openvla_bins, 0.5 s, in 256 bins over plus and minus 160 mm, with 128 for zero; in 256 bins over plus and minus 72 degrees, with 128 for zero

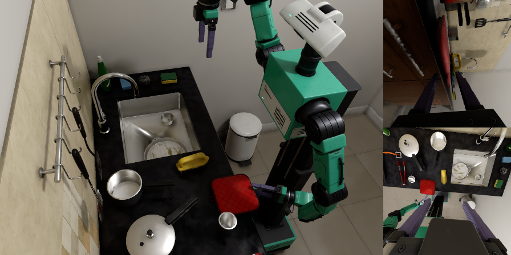R 45 -268 956, -3 66 75, -25 -73 63, 80. L 282 278 1323, -96 -19 21, -3 -67 -74, 45. Camera 2015, 3 -66 -75

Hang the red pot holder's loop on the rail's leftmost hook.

127 128 128 128 128 128 255 106 131 128 129 123 131 143
